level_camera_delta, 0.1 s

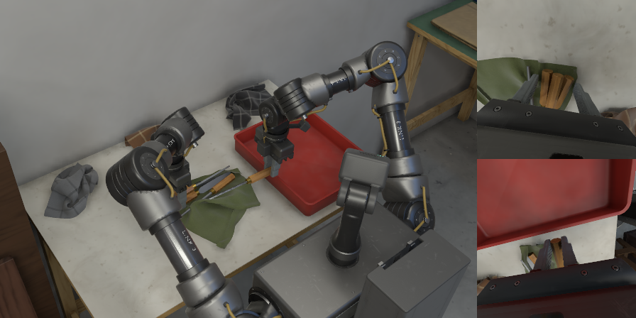R 127 1124 1140, -1 100 -1, 57 0 -82, 19. L -137 1182 1086, 0 100 1, -62 0 79, 69. Base. Camera 1212, 2 69 72, 100 -3 0

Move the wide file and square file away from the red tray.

R525499520500500500490 L500509500500500500495 B500500500
